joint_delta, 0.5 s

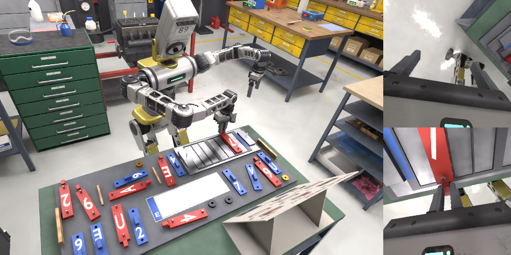R joints 85 -9 -92 82 -95 91 106, 352 125 48, 0 -4 -100, -26 -97 4, 14. L joints 146 89 -126 118 101 -107 44, 319 399 184, 0 0 -100, 24 -97 0, 110. Torso joints 388. Base. Camera 930 -695 860, -54 55 -63, 67 74 7

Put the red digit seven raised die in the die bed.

R493520502523490479502487 B500500500
